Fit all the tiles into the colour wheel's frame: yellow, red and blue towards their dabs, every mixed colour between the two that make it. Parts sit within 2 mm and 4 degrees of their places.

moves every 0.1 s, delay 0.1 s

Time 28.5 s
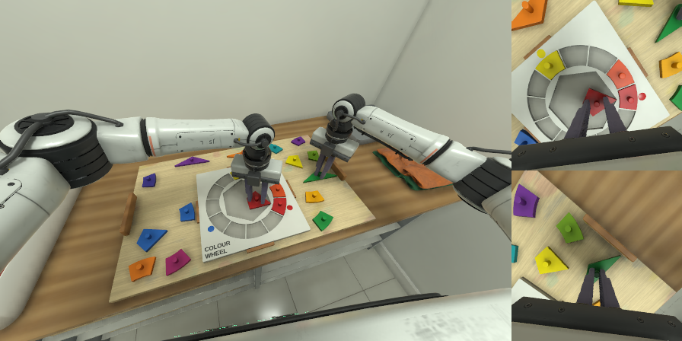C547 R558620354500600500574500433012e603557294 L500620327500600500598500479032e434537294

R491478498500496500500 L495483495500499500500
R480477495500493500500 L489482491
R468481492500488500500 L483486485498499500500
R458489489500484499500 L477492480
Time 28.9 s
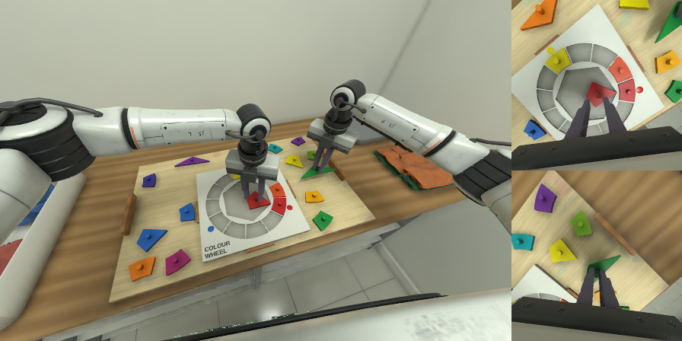C547 R550611352500600501582501442012e600555297 L495613323500600499598500481032e427533293

R450496486500481499500 L472496477498499501500
R446499485499479500500 L470499475497499501500
R446500486499479501500 L470500474497498501500e470495490
R446500486500479501500 L470501474497498501500e471496489
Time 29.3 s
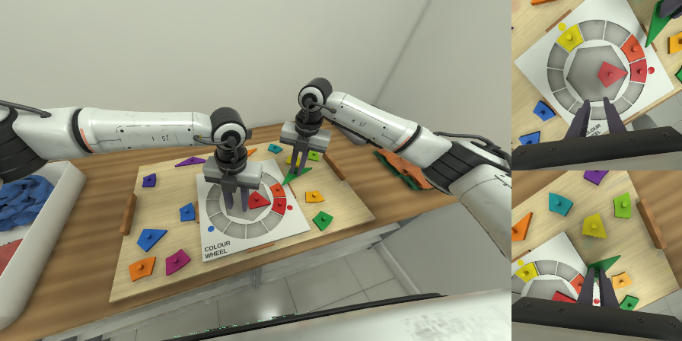C547 R527610346500600500595500470012e588555304 L482612312499600497599500483032e413531289

R446501485500479500500 L470500474497499501500e470497487
R445500486500479500500 L470500474497499501500e469497485
R445500486500479501500 L470500474497499500500
R446500486500479501500 L470500474497498500500
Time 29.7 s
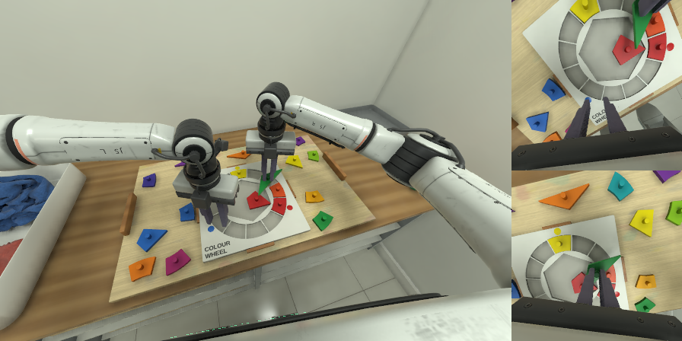C547 R503610339500600500600500503012e570555308 L469612300499600493599500484032e399530282

R447501485500479501500 L470501474497498501500
R451503487500481501500 L470502474497499501500
R459508489500485500500 L470503474497499501500
R471512492501489500500 L472504476497499501500
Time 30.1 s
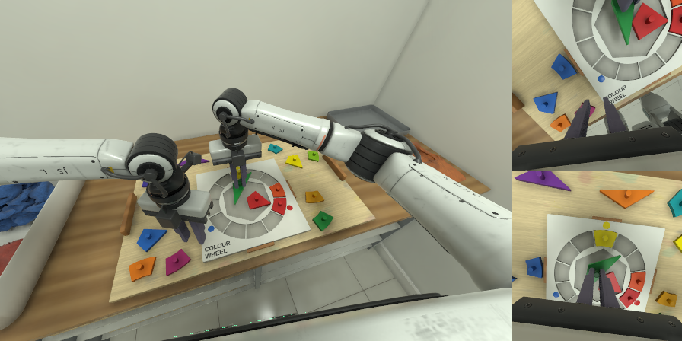C547 R481612333501600499595499531012e551554309 L456612288499599489599500487032e387531272

R484514496501494501500 L475504479
R493513499500497501500 L481504483498499501500
R498509499 L488503488
R500505500 L494502494
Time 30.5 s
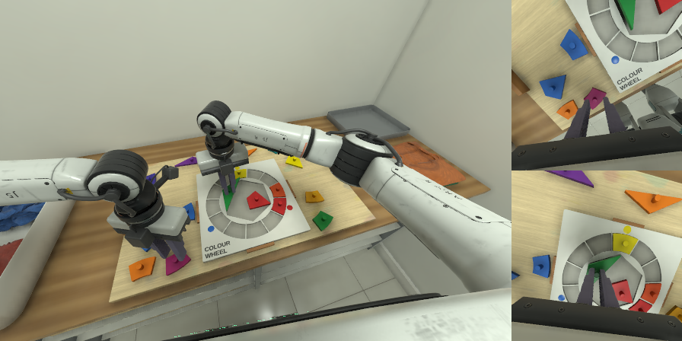C547 R477617332500600500593500537012e548555308 L448614281498599487599500488032e380532265

hold
L499500500
R500500500
hold
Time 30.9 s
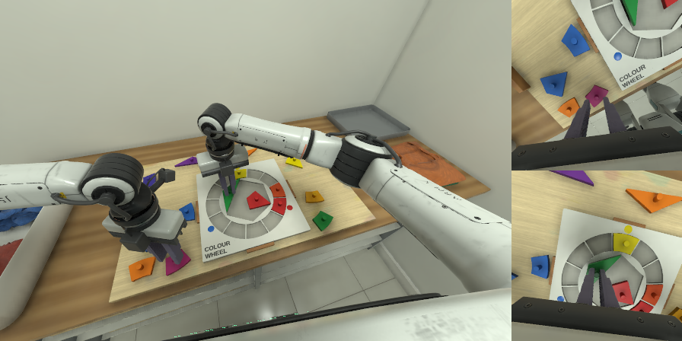C547 R477618332500600500593500537012e548556308 L446614280498599487599500488032e379532264

R500501500 L501503501e500499501
R500502500 L500508501e500500501
R500503500 L499512501
R500505500 L500515500
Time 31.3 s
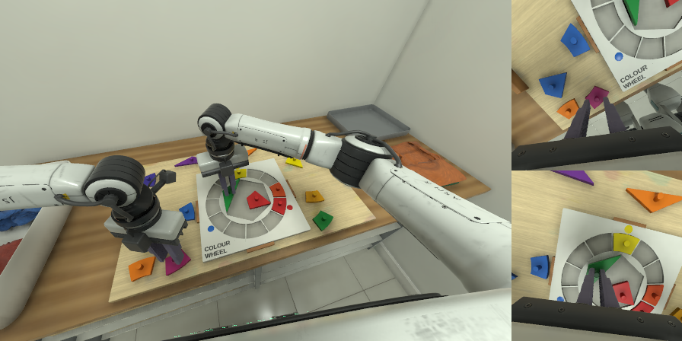C547 R477618332500600500593500537012e548556308 L446617281498599487599501488032e379532264

R500506500 L501514500
R500505500 L500509500
R500505500 L500504500
hold
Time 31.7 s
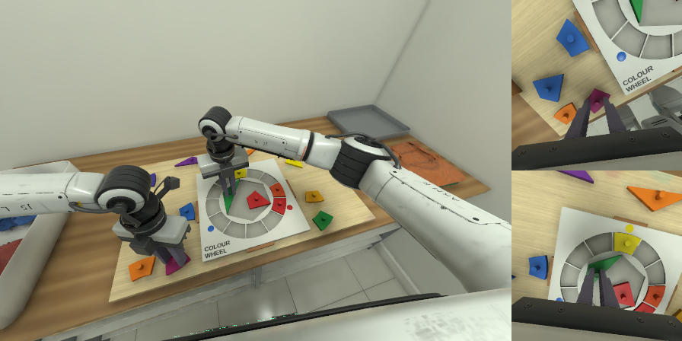C547 R477620332500600500593500537012e548557308 L446621281498599487599501488032e380534265

hold
R500501500
R500499500
hold
L500500500
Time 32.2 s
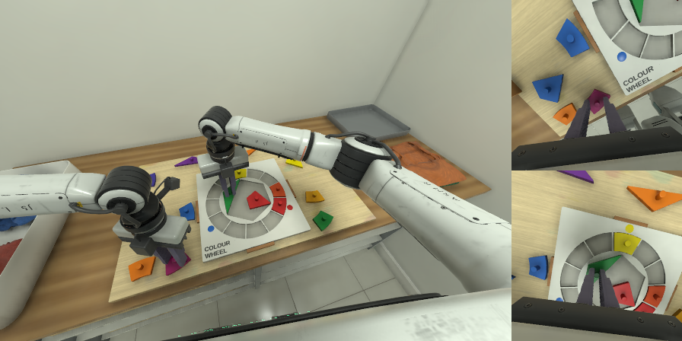C547 R477619332500600500593500537012e548557307 L446621280498599487599501488032e380534265

R501502499
R501504500
R500505500
R499504500
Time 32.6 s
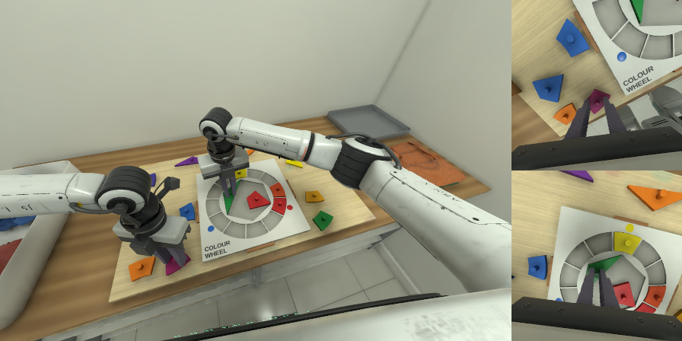C547 R477620332500600500593500537012e548557307 L446621281498599487599501488032e380534265

R499502500
R499501500
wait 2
R500501500500501500520 L500500500500500499468
hold
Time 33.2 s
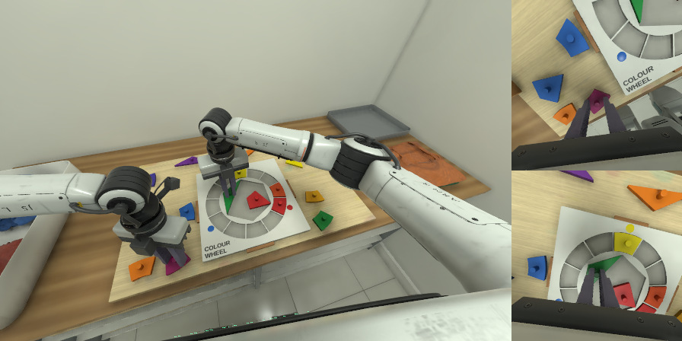C547 R477620332500600500593500536012e548557307 L446621281498599487599500488032e379534265

R500501500500500500500
hold
hold
hold
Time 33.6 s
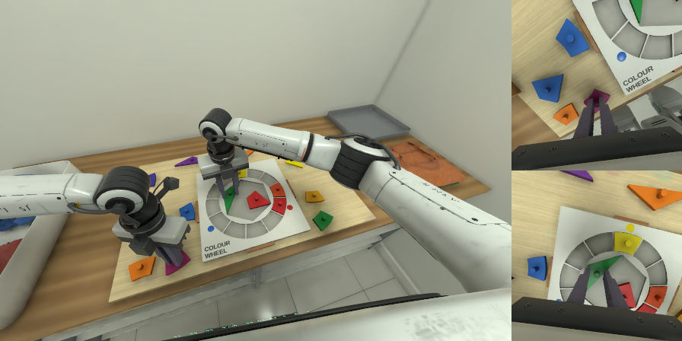C547 R477621332500600500593500536032e548557307 L446621280499599487599500488012e379535264

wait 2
R500497500 L500497500
R500493500 L500491500
R503488502 L503484501
R509483505500502500500 L508478504499499501500
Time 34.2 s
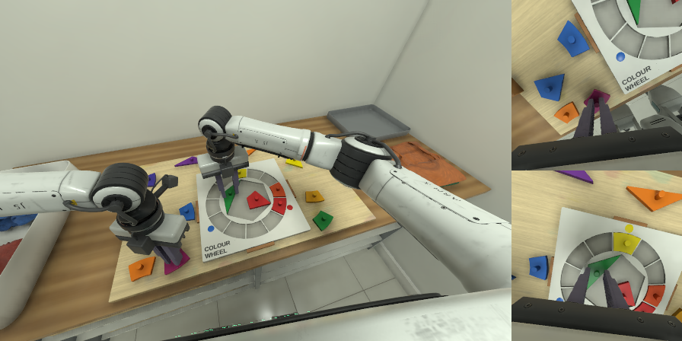C547 R477619332500600500593500536032e548557308 L447619281499599487599500488012e379534264

R518482512501505500500 L517477508499498501500
R530486519501507500500 L529481513500498500500
R542492525501509501500 L540489518500497500500e533492532
R549497530501511501500 L547496521500497500500e541495535
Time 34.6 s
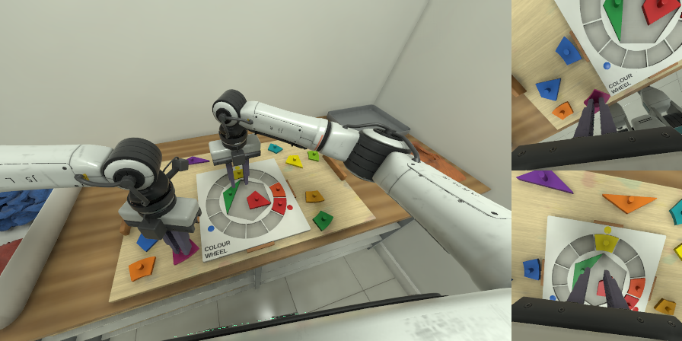C547 R490612340500600502596500526032e559553309 L459610286498599486600500492012e389529275

R553500532501512500500 L550499522501496499500
R554500533501512500500 L551500522501496499500
R553499533501512500500 L551500522500496499500
R554500533501512500500 L551500522500496499500
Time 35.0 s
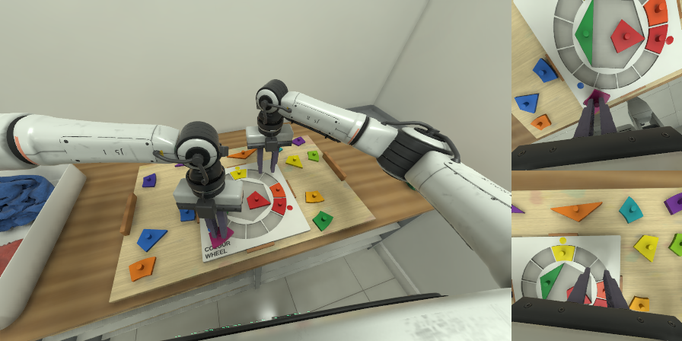C547 R513612355499600503600500508032e574552308 L481610296499599486600501497012e410530288

R554500533502512500500 L551501522501496499500
R553500532502513499500 L550502523501497500500
R553501532502513499500 L545504521501497500500
R553503533502512500500 L538508518501497499500
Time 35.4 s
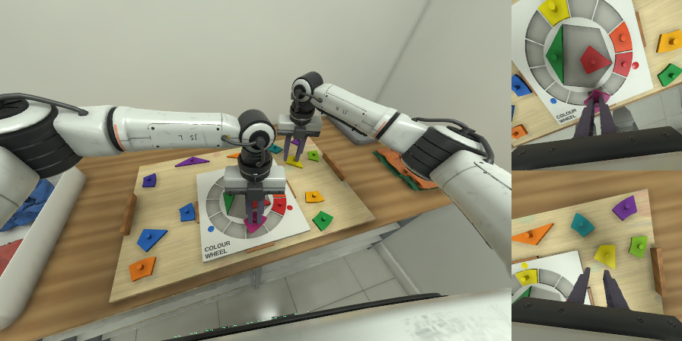C547 R537612369500600505599500489032e583550307 L503610305499599485600501503012e432533294

R550504531501511500500 L527512513502498499500
R545505528501510499500 L515515508
R535504521502508499500 L506514505501499499500
R522503514502505499500 L501510502
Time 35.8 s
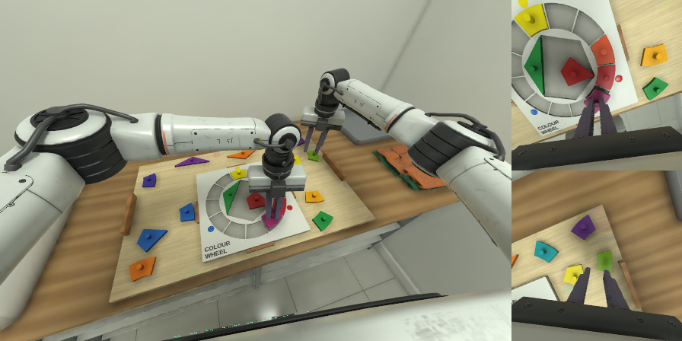C547 R557614381501600506596501473032e583548307 L511616309501599487600500505012e441537294

R511501508501503499500 L500506500500500500500
R503500503
hold
R500501500
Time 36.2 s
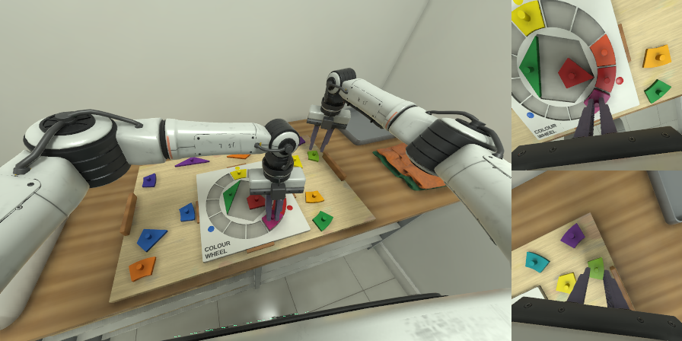C547 R560614384502600507596500471032e582548307 L511618309501599487600500505012e441538294

hold
hold
R500505500 L500501500
R500511500500499500500 L500503500
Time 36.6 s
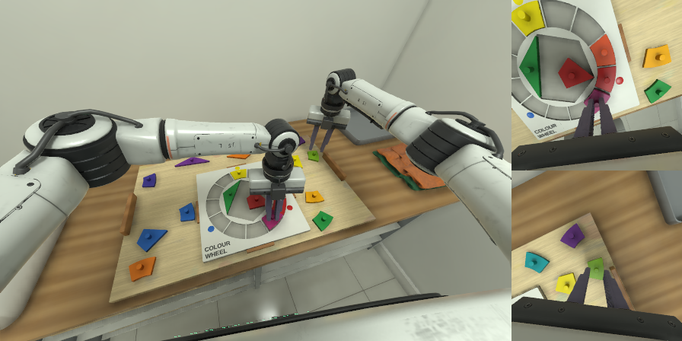C547 R560615384502600507596500471032e582548307 L511618309501599487600500505012e441538294

R500516501 L500505500
R500516501 L500505500
R500511500 L499505500
R499506500 L499504500
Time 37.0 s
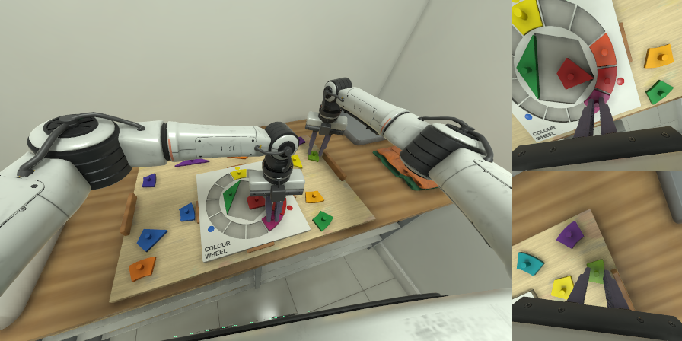C547 R560621384502600507596500472032e581550307 L511620309501599486600500505012e441539294

hold
R500501500
hold
hold
R500500500500500500468 L500501500500500500520
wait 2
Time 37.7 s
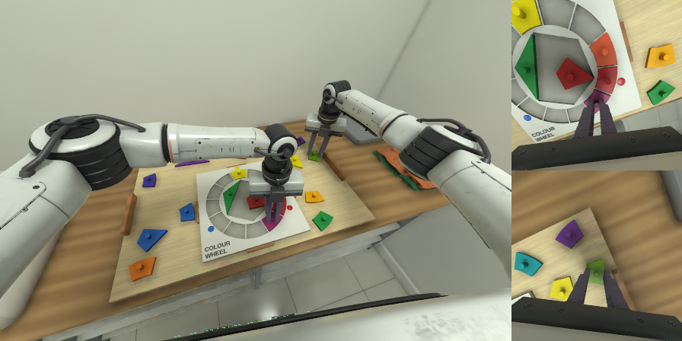C547 R560622384502600507596500472032e580551307 L511620309501599486600500505012e441539294

hold
hold
hold
hold
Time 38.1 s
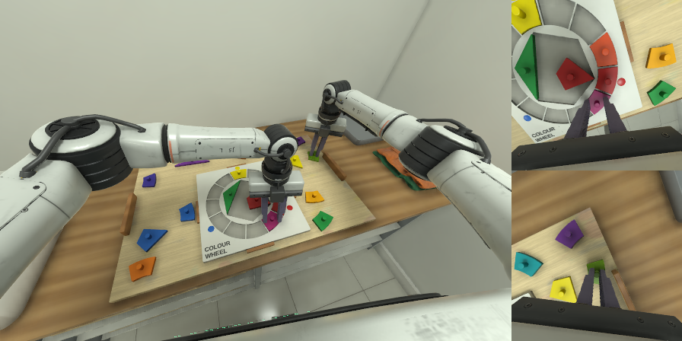C547 R560622384502600507596500472012e580551307 L511621309501599486600500505032e441539294

hold
R500499500 L500499500
R500494500 L500495500
R499487500 L499491500500499500500
R494480498500496500500e502496500 L495486500500496500500e493488500
R487476495500490500500e504494500 L489482499501492500500
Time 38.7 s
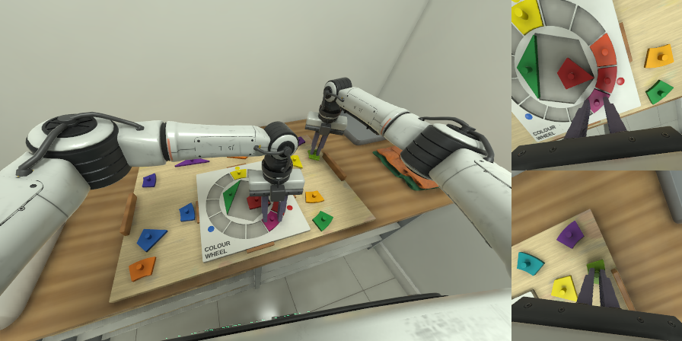C547 R559618384502600507596500473012e581549307 L511618309501599486600500506032e440536294

R476479490500481500500 L479485497501484500500
R465485486499472500500 L470489495501476500500
R455492483499465500500 L462494495501470501500
R449497480500460500500 L457498494501466501500
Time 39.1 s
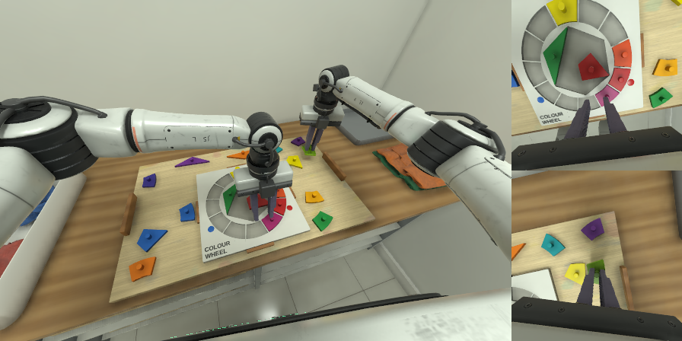C547 R550611380500600507600500500012e582548307 L502612308504599489596500529032e429532293

R448501479500458500500 L456500493501465501500
R448501479499459500500 L456500493501465501500
R447500479499459500500 L456501493501465502500
R447500480500458501500 L455501494500465502500e461492478
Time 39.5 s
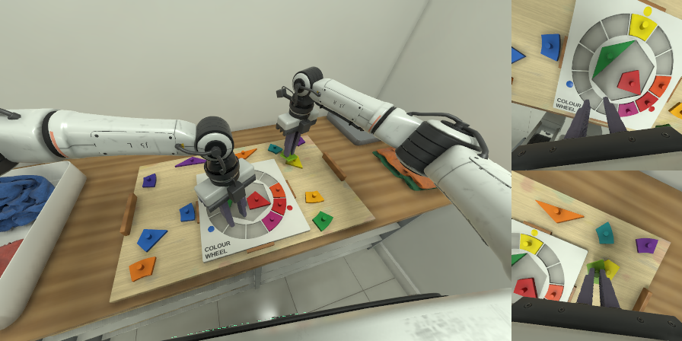C547 R527610371496600506581499558012e577549308 L483612305507600494568499573032e408529287

R448500480500458501500 L455500494500464502500
R448500480500459500500 L456500493500464502500
R448500480500459500500 L456500493500465502500
R448500479500459500500 L455500493499465502500
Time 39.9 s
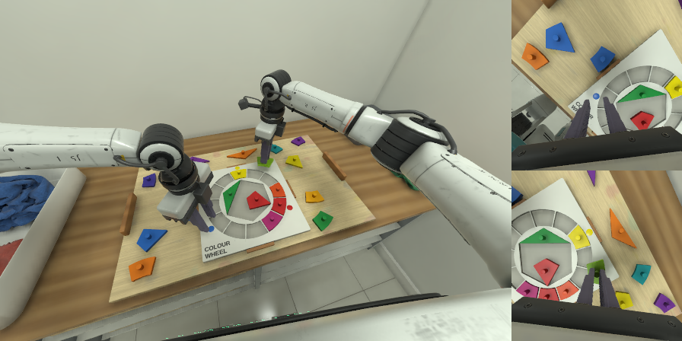C547 R501610360494600502522500597012e560548311 L461612302507600500513499599032e387527272

R448500480500459501500 L455500494499465503500
R450502481500460501500 L456501494499465503500
R457506483500465500500 L456502493499465502500e476499467
R466509487500472500500 L456503494499466502500e481500469
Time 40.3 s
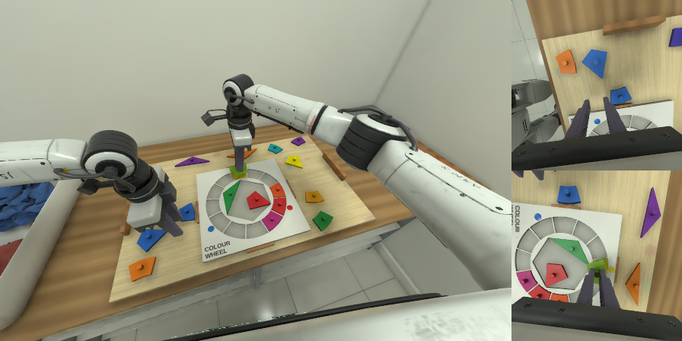C547 R478611351493600497462500592012e542546309 L441612299503600501460500592032e375527258

R478513492500482500500 L460504494499469502500e484503472
R489514496500491501500 L466505495499473502500
R496511499 L476504497499481501500
R500508500501499500500 L486503498499489501500
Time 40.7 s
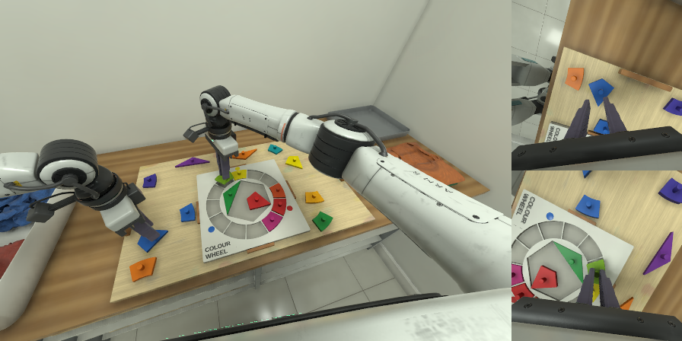C547 R470617348494600495441500581012e535549306 L425615296501600501424500565032e369530247

R500504500 L494501499499495501500
hold
hold
hold
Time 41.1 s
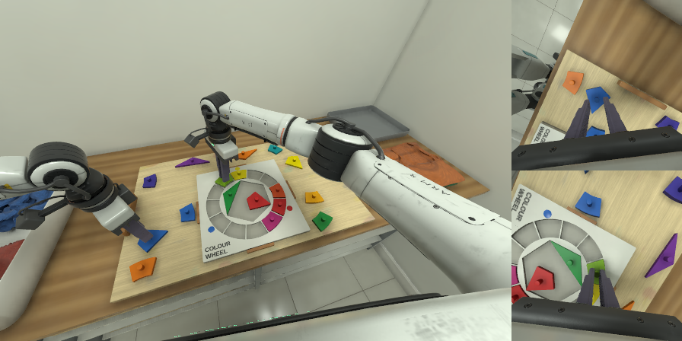C547 R470619348494600496441500581012e535549306 L422615296500600500420500560032e369530246

R500501500 L500506500
R500503501 L500512501
R500505501 L500515501
R500505500 L500515501
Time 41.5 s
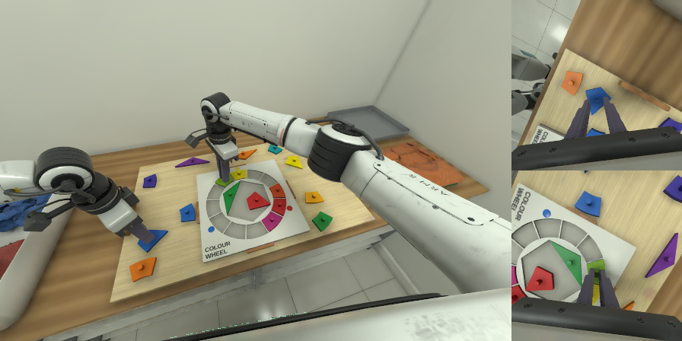C547 R470620348494600496441500581012e534549306 L422619296500600500420500560032e369531247

R500505499 L500512500
R500504500 L500507500
hold
hold
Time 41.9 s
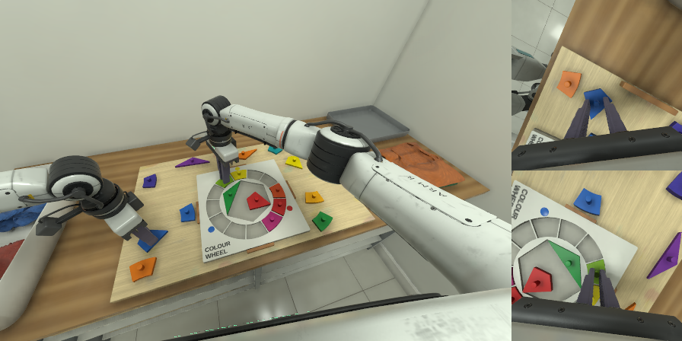C547 R470622348494600496441500581012e534550306 L422623296500600500420500560032e369532248

hold
R500500500500500500520 L500500500501500500468
hold
L500500500500500500500
hold
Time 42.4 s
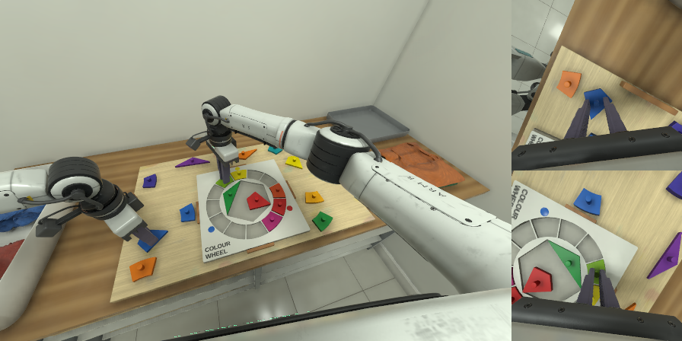C547 R470622348494600496441500581020e534550306 L422623296500600501420500560032e369533248

L500500500
hold
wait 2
R500498500 L500497500
R500494500 L500491499
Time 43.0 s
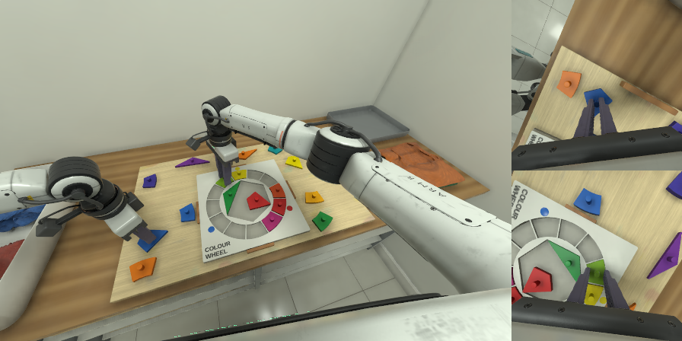C547 R470621348494600496441500581032e534550306 L422623296500600500420500560012e369532247

R501488501500501500500 L502484500500502500500
R504483503499504500500 L505478502500507500500
R508483507499508501500 L511477506500514500500e505488508
R513487512499512502500 L519481508499524500500
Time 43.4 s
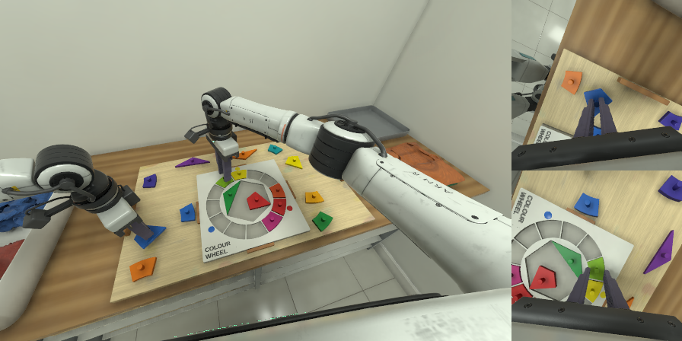C547 R472614350493600496446500584032e537547307 L425613297500600501427500568012e370528248

R518492517499516503500 L525488510499532501500
R520495520498519503500 L529495512500537500500
R522500520498520503500 L532500513500541500500
R522500521499521503500 L532500514500542500500e520496529
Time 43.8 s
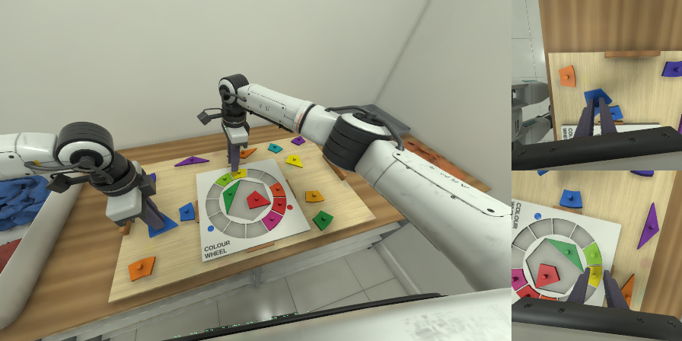C547 R480611358488599496471500596032e544546309 L437609302499600500474500597012e377525261

R522501521500521504500 L532500513500541500500e521496527
R522500521500521504500 L532500513500541499500e522498525
R522500521500521503500 L533501514500542499500
R522500521500521503500 L533500514501542500500
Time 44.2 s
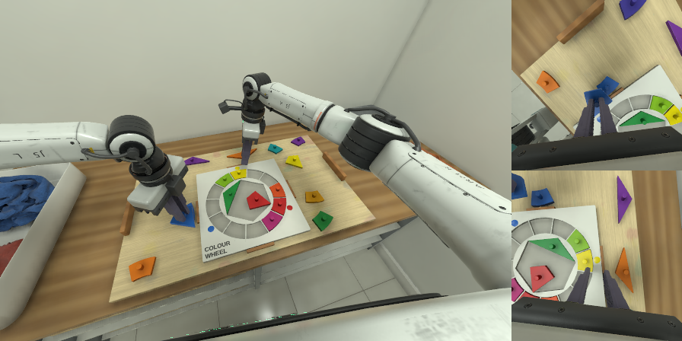C547 R490612367482598500504500600032e552547310 L452610308500600500537500593012e388525273

R522501521501520504500 L532500513501542500500
R522500521501520504500 L532500514500542500500
R522500521501521503500 L532500514500541500500
R522500521502521503500 L532500513500541500500e528501517
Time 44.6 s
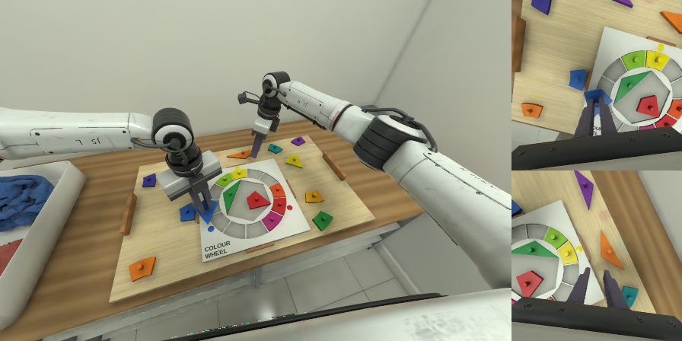C547 R500612376478597508535500594032e559548311 L466610314499600500585501552012e400527282

R522500521502521503500 L531500513500542499500e528501515
R522500521502521503500 L531500513501542499500
R522501521502520503500 L529504512501538500500
R522503521503520503500 L524508510501531500500
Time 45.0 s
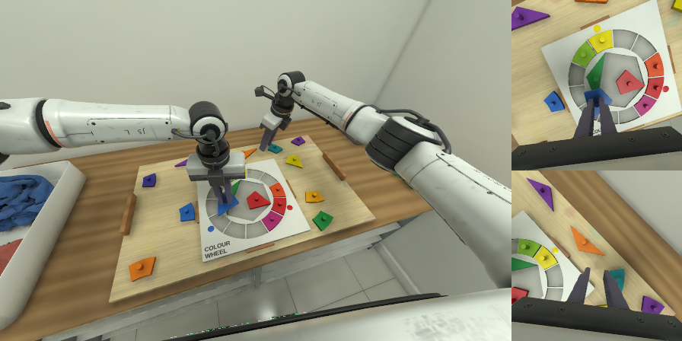C547 R509612386477596518563501578032e565549310 L480611320500600500600500493012e413528289

R522504520503520502500 L517511508500523500500
R518505517502517502500 L510514505500514500500
R514505514502513501500 L504513502501506499500
R510504509502509501500 L501509500
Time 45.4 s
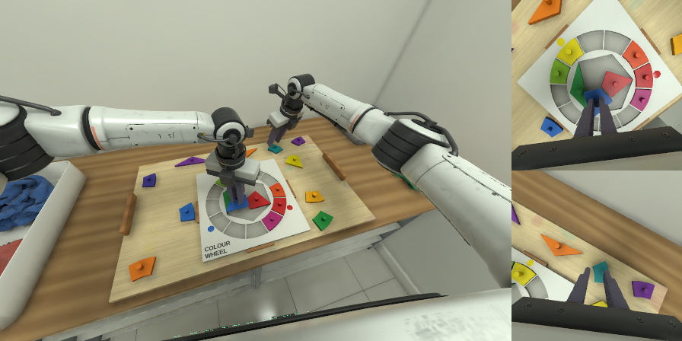C547 R517614394480594527581501559032e567549310 L485616322500600500595500469012e418532291

R505501504501505500500 L500505500500500500500
R502500502
hold
R499500500
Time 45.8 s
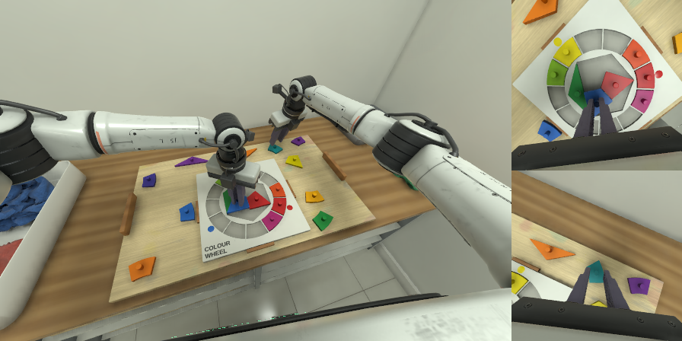C547 R519614395481594528583500555032e568550310 L485618322500600500595500469012e419533291

hold
hold
R500505500 L500501500
R499510500 L500503500
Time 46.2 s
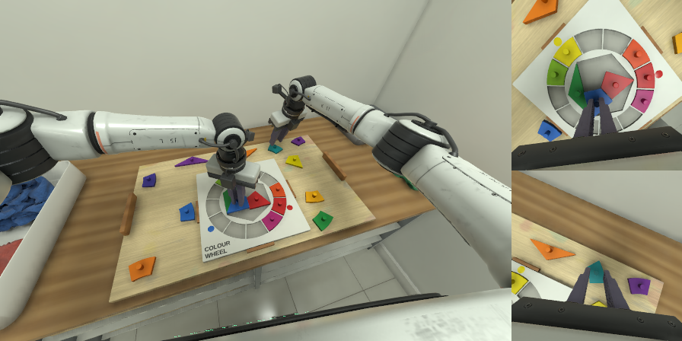C547 R519615395481594528583500555032e568550310 L485618322500600500595500469012e419533291

R500514500 L500505500
R500514501 L500506500
R500511500 L500505500
R500506500 L500504500
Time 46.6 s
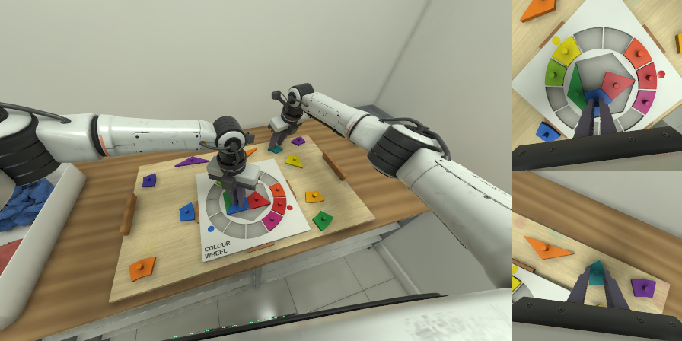C547 R519621395481594528583500555032e566552309 L485620322500600500595500469012e419534291

hold
R500500500
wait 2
R500500500500500500468 L500500500500500500520
hold
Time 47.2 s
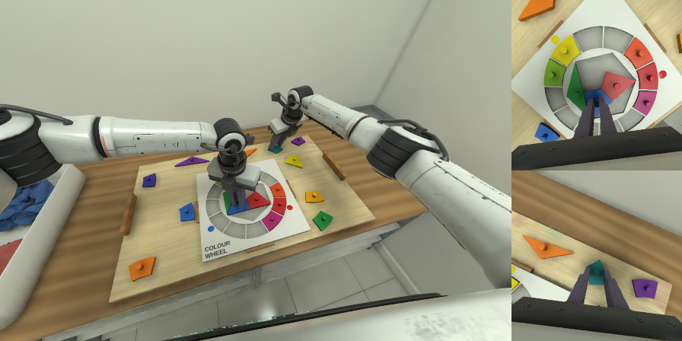C547 R519621395481594528583500555032e566552309 L485620322500600500595500469012e419534291

hold
hold
hold
hold
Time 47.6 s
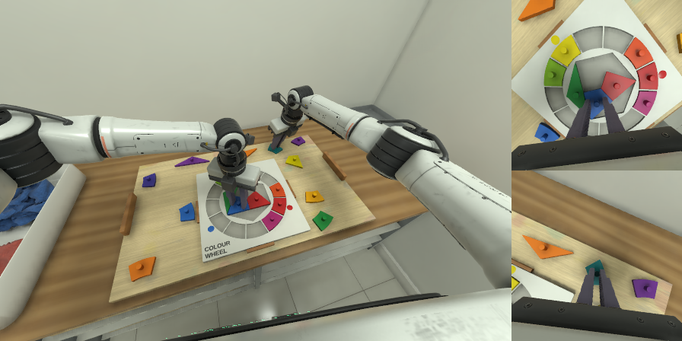C547 R519621395481594528583500555012e566553309 L485620322500600500595500469032e419534291

R500499500
R500494500 L500496500
R499488499 L499491500
R497481495500496500500 L494485501500497500500
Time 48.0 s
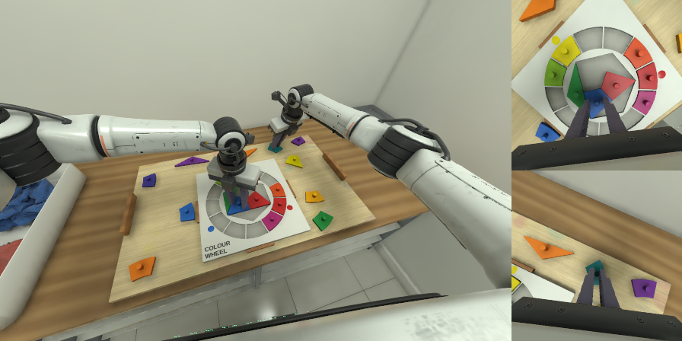C547 R518618395481594528583500555012e567551309 L485619322500600500595500469032e419533291

R492476490500490500500 L487482504500492500500
R485478480500481500500 L475484508500484500500
R478485471500472500500 L463489512500477500500
R472493463499465500500 L453495514500471500500
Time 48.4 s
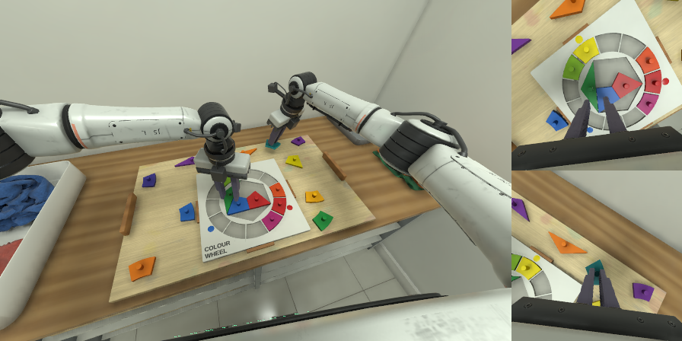C547 R512610387474594523565499576012e572549309 L474612326500600501600500492032e410530288

R468498458499461500500e500508498 L448498516500467500500e470495485
R466500456499459500500 L446500517500466500500
R467501456499459500500 L445500518500466500500
R468501457499459500500 L445501517500466500500
